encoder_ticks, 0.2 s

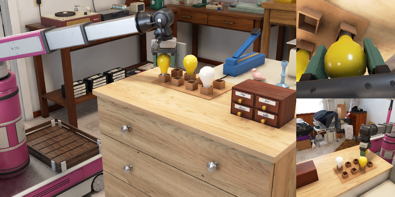R joints 67 103 180 222 0 -103 -102, 291 -849 84, 0 0 -100, -57 82 0, 58. Camera -872 -1907 574, 66 65 -38, 70 -72 -3
2816,3218,180,222,2047,876,886,58

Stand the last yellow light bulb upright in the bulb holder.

2816,3210,179,221,2048,883,886,55
